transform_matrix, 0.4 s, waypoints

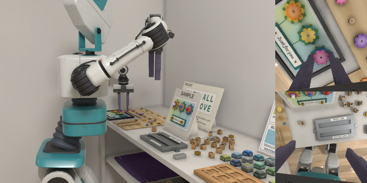R 371 31 304, 0 0 -100, 0 -100 0, 128. L 276 497 40, 0 0 -100, 100 -9 0, 37. Base. Camera 59 -1370 448, 16 98 -15, 99 -16 0
right matrix: 1.000 0.000 0.000 0.371 0.000 -1.000 0.001 0.031 0.000 -0.001 -1.000 0.304; gripper: 0.128
left matrix: 0.093 0.996 0.002 0.276 0.996 -0.093 0.003 0.497 0.004 0.002 -1.000 0.040; gripper: 0.037
base: 0.000 0.000 0.000

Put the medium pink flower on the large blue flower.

right matrix: 1.000 -0.001 0.001 0.371 -0.001 -1.000 0.001 0.031 0.001 -0.001 -1.000 0.304
left matrix: 0.103 0.995 0.007 0.274 0.995 -0.103 0.001 0.491 0.002 0.007 -1.000 0.032; gripper: 0.032
